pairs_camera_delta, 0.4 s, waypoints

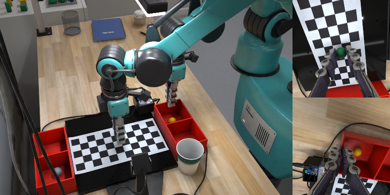R 81 11 994, 0 76 65, 33 61 -72, 3. L -80 109 877, 1 76 65, 33 61 -72, 22. Camera 716, 0 -76 -65

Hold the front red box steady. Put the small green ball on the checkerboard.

R: position x=+0 y=+0 z=+1 rotation rx=-0.1 ry=-0.2 rz=+0.0 grip=-3 | L: position x=-6 y=+21 z=+18 rotation rx=-0.1 ry=-0.2 rz=+0.2 grip=+14
